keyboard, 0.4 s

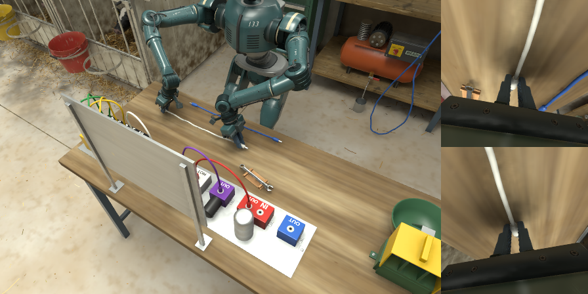R -337 1046 1148, -34 92 18, -56 -4 -83, 14. L 22 1045 905, 30 92 -23, 55 3 83, 14. Base. Camera 1889, -5 76 65, 100 6 0

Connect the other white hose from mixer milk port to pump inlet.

R> a1 r41 s7 k14 e1 l5 x14 L> a4 r40 s3 q1 j15 x14
